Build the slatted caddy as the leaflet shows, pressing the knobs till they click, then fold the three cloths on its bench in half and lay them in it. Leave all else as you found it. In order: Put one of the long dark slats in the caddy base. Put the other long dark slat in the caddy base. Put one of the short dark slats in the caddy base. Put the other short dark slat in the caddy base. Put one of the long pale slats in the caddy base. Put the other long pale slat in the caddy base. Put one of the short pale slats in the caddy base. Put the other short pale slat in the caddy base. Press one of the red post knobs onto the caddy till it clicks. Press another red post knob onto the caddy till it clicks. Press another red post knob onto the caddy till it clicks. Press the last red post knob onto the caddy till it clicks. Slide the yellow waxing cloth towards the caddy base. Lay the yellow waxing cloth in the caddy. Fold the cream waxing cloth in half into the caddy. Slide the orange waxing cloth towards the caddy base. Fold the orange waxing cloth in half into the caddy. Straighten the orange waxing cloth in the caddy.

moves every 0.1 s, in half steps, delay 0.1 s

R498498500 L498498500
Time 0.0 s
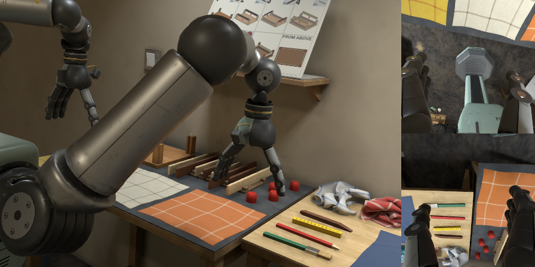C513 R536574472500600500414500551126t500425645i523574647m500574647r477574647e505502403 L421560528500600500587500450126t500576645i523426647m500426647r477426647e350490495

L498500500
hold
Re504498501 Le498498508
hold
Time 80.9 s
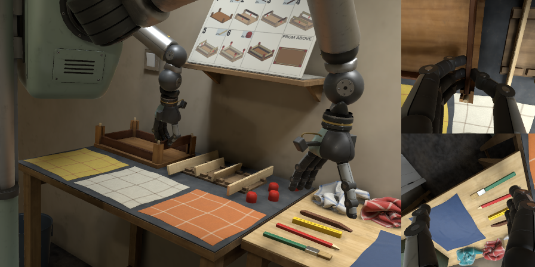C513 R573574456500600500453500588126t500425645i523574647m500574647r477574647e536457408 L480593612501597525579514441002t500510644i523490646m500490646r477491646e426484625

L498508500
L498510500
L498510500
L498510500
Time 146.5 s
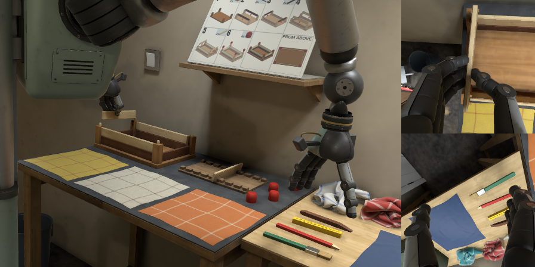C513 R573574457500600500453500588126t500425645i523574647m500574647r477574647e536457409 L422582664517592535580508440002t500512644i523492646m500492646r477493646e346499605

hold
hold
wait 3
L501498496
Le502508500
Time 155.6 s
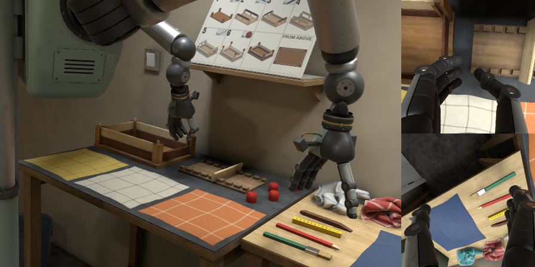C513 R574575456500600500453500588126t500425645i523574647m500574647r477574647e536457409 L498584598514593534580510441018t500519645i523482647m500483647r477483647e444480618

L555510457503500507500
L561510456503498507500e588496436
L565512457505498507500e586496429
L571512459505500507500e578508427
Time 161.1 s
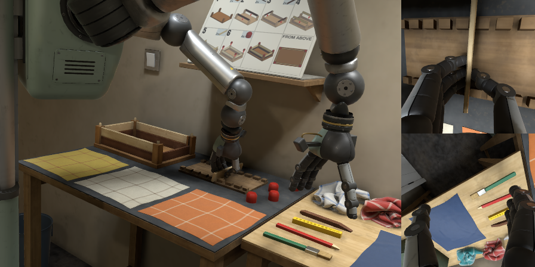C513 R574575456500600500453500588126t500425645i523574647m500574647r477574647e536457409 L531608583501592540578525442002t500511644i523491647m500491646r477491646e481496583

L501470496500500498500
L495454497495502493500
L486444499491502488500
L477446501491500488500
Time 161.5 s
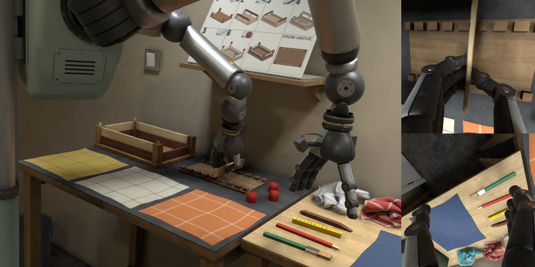C513 R574575456500600500453500588126t500425645i523574647m500574647r477574647e536457408 L531601582504592538578521441002t500511644i523491647m500491646r477491647e477489589

L473450502491500488500
L468460505492502490500
L463464510495500495500
L455470516497500497500
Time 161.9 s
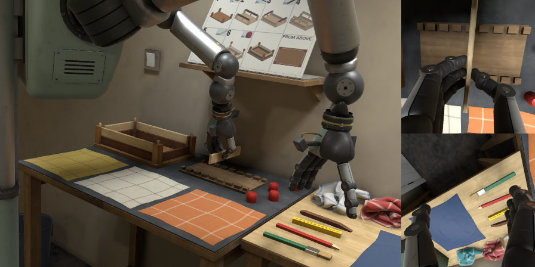C513 R574574456500600500453500588126t500425645i523574647m500574647r477574647e536457409 L526592582512594532579511439002t500511644i523491647m500491646r477491647e470483598

L448472521495500495500
L442474528495500495500e447476545
L440478531497500495500
L441480532497500495500
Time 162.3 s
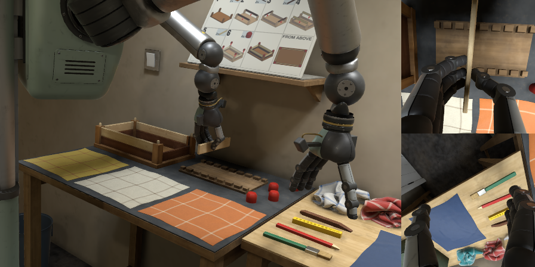C513 R574575456500600500453500588126t500425645i523574647m500574647r477574647e536457408 L516586586515594530579506439002t500511644i523491647m500491646r477491647e460477607

L443484532495500495500
L447488533
L451492534498500498500
L457494537
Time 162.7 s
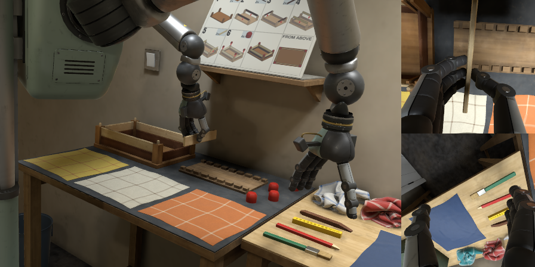C513 R573574456500600500453500588126t500425645i523574647m500574647r477574647e536457409 L503582595519594527579502439002t500511644i523491647m500491646r477491647e442475619

L456496541
L460496542
L459496544
L461496545e436516520
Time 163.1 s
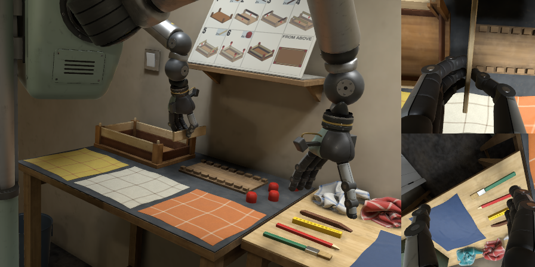C513 R574575456500600500453500588126t500425645i523574647m500574647r477574647e536457409 L494581604519594527579501439002t500511644i523491647m500491646r477491647e428476624

L462498543e436524518
L464504539e444520514
L468508534e455510508
L476508525500500500500
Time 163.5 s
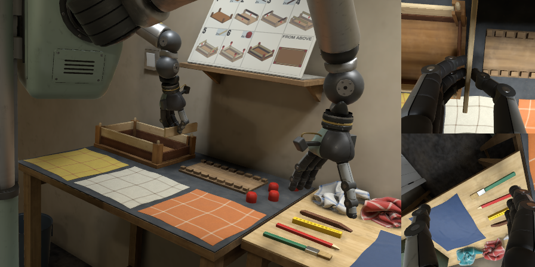C513 R573574457500600500453500588126t500425645i523574647m500574647r477574647e536457409 L486582613519594527579501439002t500511644i523491647m500491646r477491647e415480627

L484506517
L492502508
L495500503
hold
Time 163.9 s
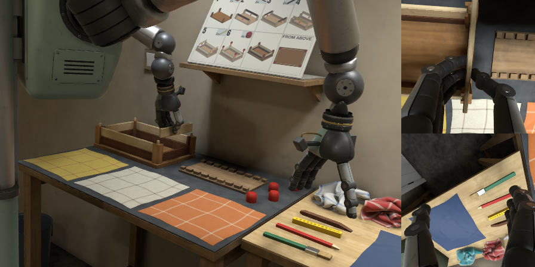C513 R573574457500600500453500588126t500425645i523574647m500574647r477574647e536457409 L483583617519594527579501439002t500511644i523491647m500491646r477491647e411480628

hold
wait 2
L500498498
L501498496
hold
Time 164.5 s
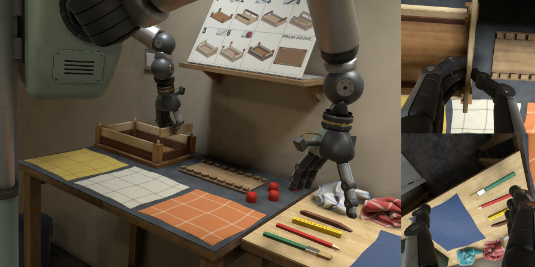C513 R573574457500600500453500588126t500425645i523574647m500574647r477574647e536457409 L484583617519594527579501439002t500511644i523491647m500491646r477491647e411480628

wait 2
L498500500
L498504500502500502500
L498506500502498502500
L498506500502498502500
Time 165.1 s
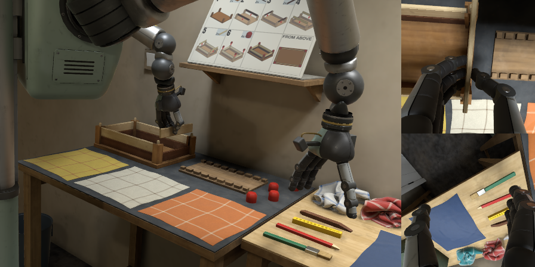C513 R573574457500600500453500588126t500425645i523574647m500574647r477574647e536457409 L484584617518594527579502439002t500511644i523491647m500491646r477491647e413481628

L498508500502498502500
L498508500503498503500
L496506499503498503500
L498506500
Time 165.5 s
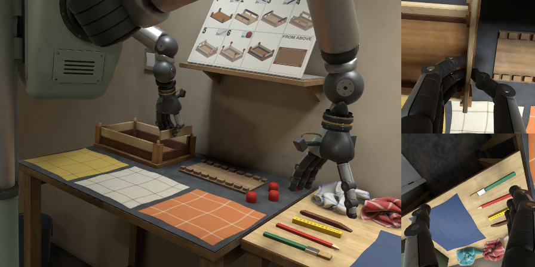C513 R573574457500600500453500588126t500425645i523574647m500574647r477574647e536457409 L484586617516594529580504440002t500511644i523491647m500491646r477491647e416481627

L498506500
L498506500
L498508500e502514500
L498508500e500522502
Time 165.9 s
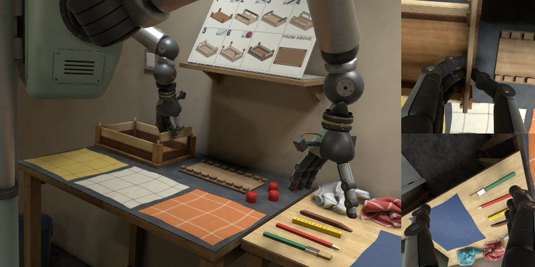C513 R573574456500600500453500588126t500425645i523574647m500574647r477574647e536457409 L484587617515594530580505441002t500511644i523491647m500491646r477491647e417482627

L498506500
L498506498
L498508498
L498508500
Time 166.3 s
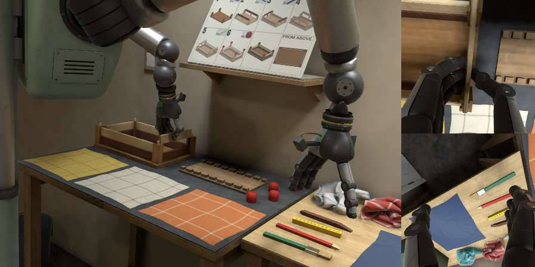C513 R573574457500600500453500588126t500425645i523574647m500574647r477574647e536457409 L484589617515594530580505441002t500511644i523491647m500491646r477491647e417485627

L498510500
L498510500
L498508500
L498508498
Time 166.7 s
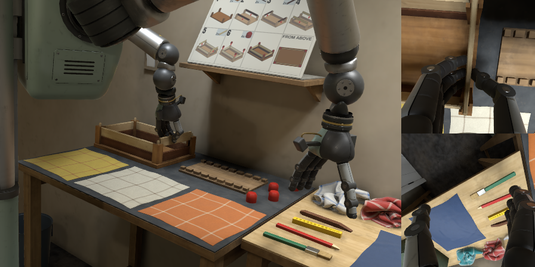C513 R573574456500600500453500588126t500425645i523574647m500574647r477574647e536457409 L484592617515594530580506441002t500511644i523491647m500491646r477491647e417486627

L498510498
L498510500
L498510500
L498508500
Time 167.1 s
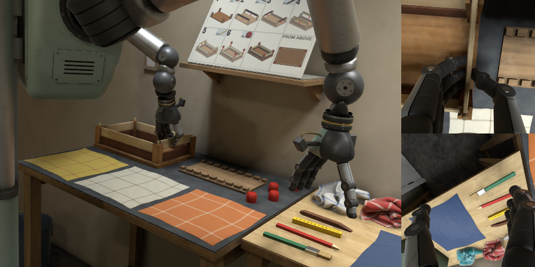C513 R573574456500600500453500588126t500425645i523574647m500574647r477574647e536457409 L484594617515594530580506441002t500511644i523491647m500491646r477491647e418487627

L498508500
L498510500
hold
L498502500
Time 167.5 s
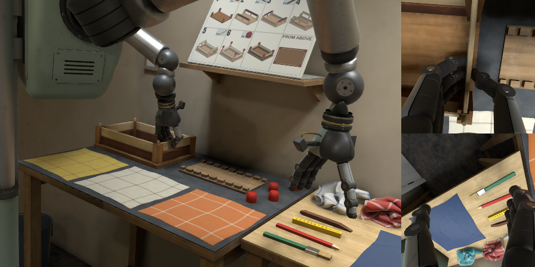C513 R573574456500600500453500588126t500425645i523574647m500574647r477574647e536457409 L484596617515594530580505441002t500511644i523491647m500491646r477491647e418488627

hold
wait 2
Lt500490495i500507497m500507497r500507497
Lt500501500i500501500m500501500r500501500
Li500499500m500499500r500499500
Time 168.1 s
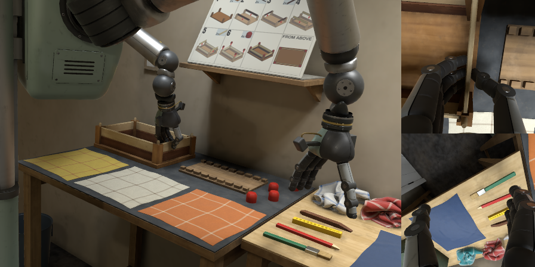C513 R573574456500600500453500588126t500425645i523574647m500574647r477574647e536457409 L484597617515594530580505441002t500511644i523491647m500491647r477491647e418488627

hold
Lt500500499i500499500m500499500r500499500
Li500499500m500499500r500499500
Lt500504500i500495500m500494500r500494500
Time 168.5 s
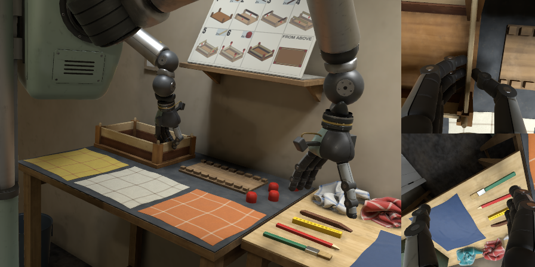C513 R573574456500600500453500588126t500425645i523574647m500574647r477574647e536457409 L484597617515594530580505441006t500513645i523489647m500489647r477490647e418488627

Lt500507500i500493499m500493499r500493499
Lm500494500r500494500
Lt500503501i500497500m500497500r500497500
hold
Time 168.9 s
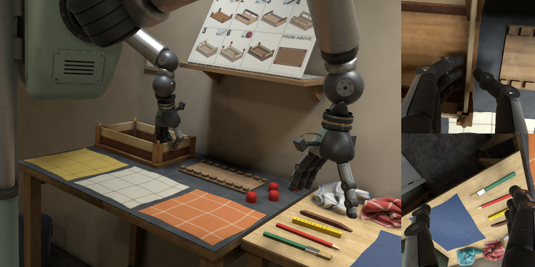C513 R573574456500600500453500588126t500425645i523574647m500574647r477574647e536457409 L484597617515594530580505441017t500518644i523484646m500484646r477484646e418488627

hold
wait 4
L498480498
L498462498
L499452494
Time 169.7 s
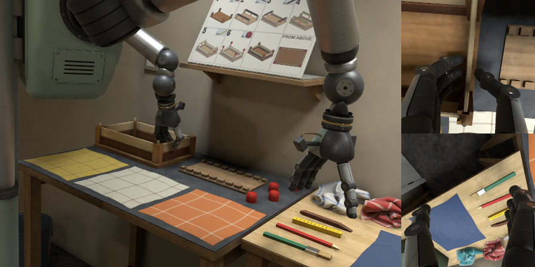C513 R574574457500600500453500588126t500425645i523574647m500574647r477574647e536457409 L484595617515594530580506441018t500519645i523483647m500483647r477483647e418488627

L504452484
L517460463
L529470443
L535484438500502500500e570484483
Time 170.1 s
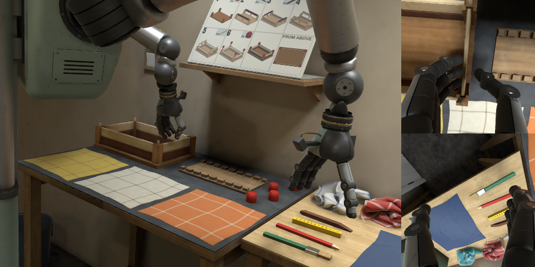C513 R573574457500600500453500588126t500425645i523574647m500574647r477574647e536457409 L486585611516594530580505441018t500519645i523483647m500483647r477483647e423483626

L536494442500504500500
L535498444498506500500
L534500448498506498500
L539500447498506498500
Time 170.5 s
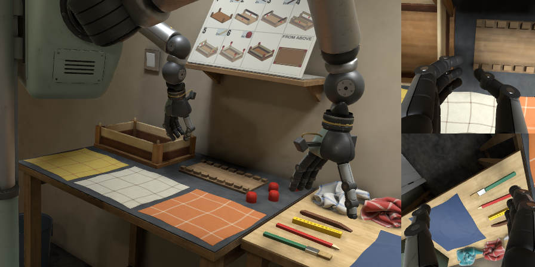C513 R574575456500600500453500588126t500425645i523574647m500574647r477574647e536457409 L495584598517594528578504438018t500519645i523483647m500483647r477483647e437482622

L539502447498506498500
L541502446500506498500
L543502448500506500500
L543502446498506500500e560500462
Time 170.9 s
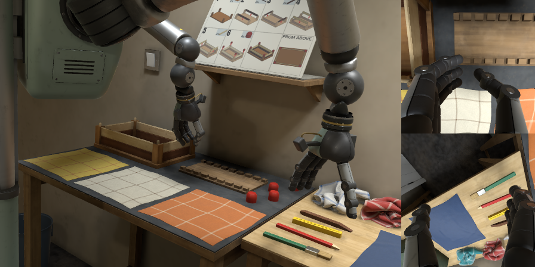C513 R574574456500600500453500588126t500425645i523574647m500574647r477574647e536457409 L504585587519594527576504435018t500519645i523483647m500483647r477483647e450483615

L543502448498506498500
L542502450498508498500
L542504450498506498500
L542504452498506498500
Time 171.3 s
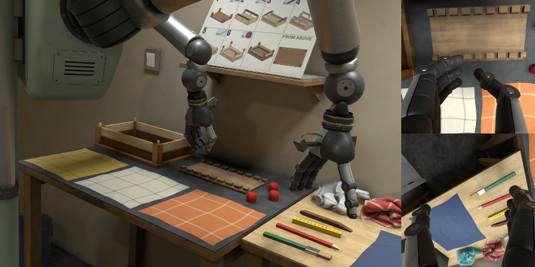C513 R574574456500600500453500588126t500425645i523574647m500574647r477574647e535457408 L513585576521594525573502431018t500519645i523483647m500483647r477483647e458483609

L542504450
L542504450500504498500
L542506452
L544508452500502498500
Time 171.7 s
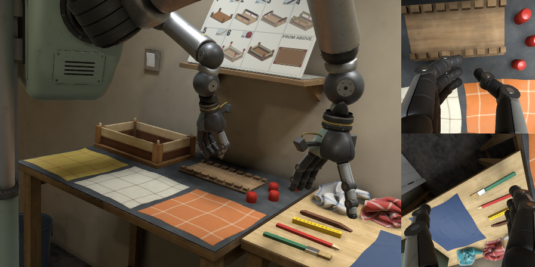C513 R574575456500600500453500588126t500425645i523574647m500574647r477574647e535457408 L524587564523594524570502429018t500519645i523483647m500483647r477483647e470486598

L544508452498504498500
L544510452
L543510454
L543510454500504498500
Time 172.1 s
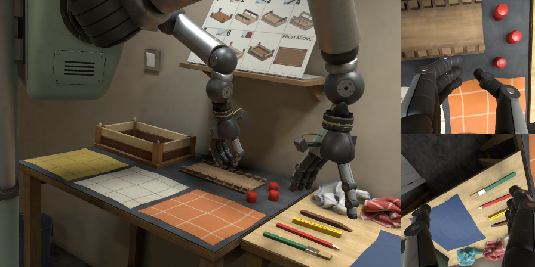C513 R574575456500600500453500588126t500425645i523574647m500574647r477574647e535457408 L534589553524594524569501427018t500519645i523483647m500483647r477483647e478489587

L543512454
L538512459
L535508463498502500500
L527506471498504498500
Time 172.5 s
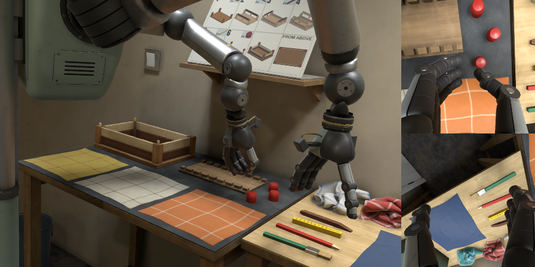C513 R574575456500600500453500588126t500425645i523574647m500574647r477574647e535457408 L544592543524594523567501426018t500519645i523483647m500483647r477483647e484492576

L519504482
L508502492
hold
hold
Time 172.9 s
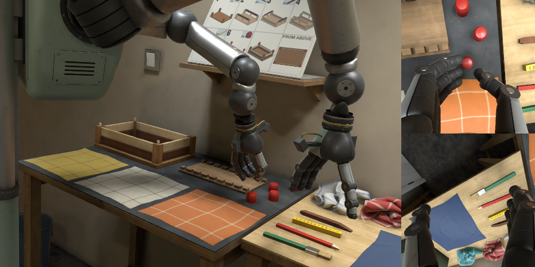C513 R574575456500600500453500588126t500425645i523574647m500574647r477574647e535457409 L548593540525594522566500425018t500519645i523483647m500483647r477483647e485493573

hold
hold
L496498501
L495498503
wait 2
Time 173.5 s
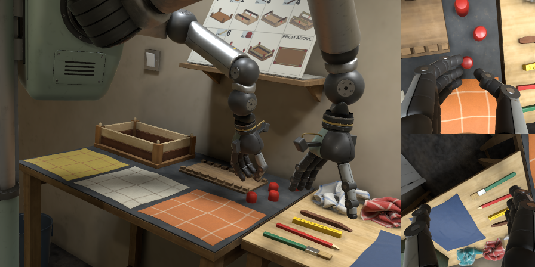C513 R574575456500600500453500588126t500425645i523574647m500574647r477574647e535457409 L547593540526594522566500425018t500519645i523483647m500483647r477483647e485493573

hold
Lt500503501i500495501m500497501r500495501
Lt500516504i500479505m500483504r500482504
Lt500534505i500445500m500463504r500451502
Lt500549500i500433491m500451500r500432491
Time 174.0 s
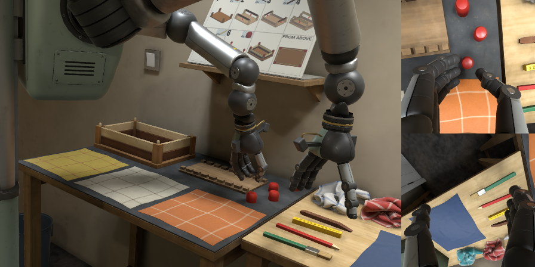C513 R574575456500600500453500588126t500425645i523574647m500574647r477574647e535457408 L547593540526594522566500425045t500531649i523463652m500468651r477466651e485493573

Lt500545496i500437480m500458496r500439484
Lm500474495r500463484
Lt500517495i500482487r500484490
Li500492493r500487490
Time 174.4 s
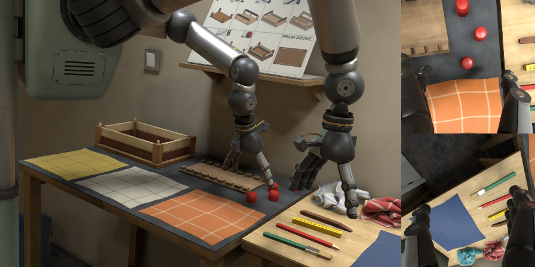C513 R574575456500600500453500588126t500425645i523574647m500574647r477574647e535457408 L547593540526594522566500425126t500572646i523403634m500427647r477407636e485493573

Lt500503499i500496497
L498500502t500498500i500495495m500503500
L499504504t500493500m500507500
L499508506t500490500m500510500
